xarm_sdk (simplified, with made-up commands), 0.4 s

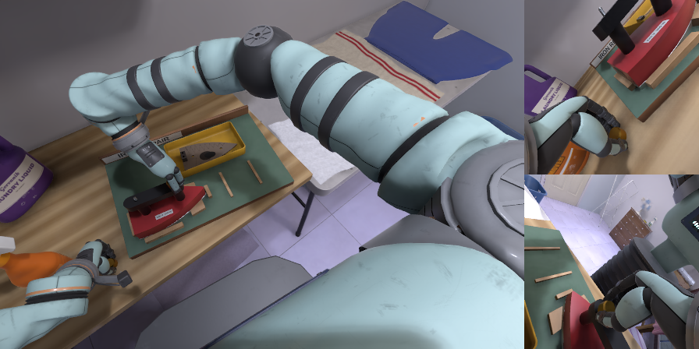R 408 -8 137, 1 0 -100, -95 -32 -1, 15, tips 14 24 104, 17 51 105, 3 51 105. L 355 193 14, 0 0 -100, -100 2 0, 18, tips 12 -20 105, 18 -51 106, 4 -52 106. Base. Camera 87 -34 621, 43 -27 -86, -49 -87 3
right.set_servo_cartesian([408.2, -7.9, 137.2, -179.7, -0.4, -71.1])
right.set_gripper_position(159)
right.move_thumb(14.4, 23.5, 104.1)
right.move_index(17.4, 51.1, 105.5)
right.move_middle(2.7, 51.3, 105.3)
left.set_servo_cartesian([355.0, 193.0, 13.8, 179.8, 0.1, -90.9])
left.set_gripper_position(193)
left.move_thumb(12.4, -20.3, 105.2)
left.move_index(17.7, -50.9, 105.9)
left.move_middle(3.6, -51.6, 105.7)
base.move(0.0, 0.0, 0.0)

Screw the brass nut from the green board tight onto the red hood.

right.set_servo_cartesian([405.6, -5.8, 135.9, -179.8, 0.1, -121.4])
right.set_gripper_position(4)
right.move_thumb(14.0, 38.2, 100.2)
right.move_index(17.4, 40.8, 102.4)
right.move_middle(3.5, 46.3, 103.6)
left.set_servo_cartesian([354.8, 192.9, 13.5, 179.8, 0.1, -91.0])
left.set_gripper_position(6)
left.move_thumb(13.9, -37.0, 101.0)
left.move_index(17.3, -39.6, 102.7)
left.move_middle(3.5, -48.1, 103.8)
base.move(0.0, 0.1, 0.0)
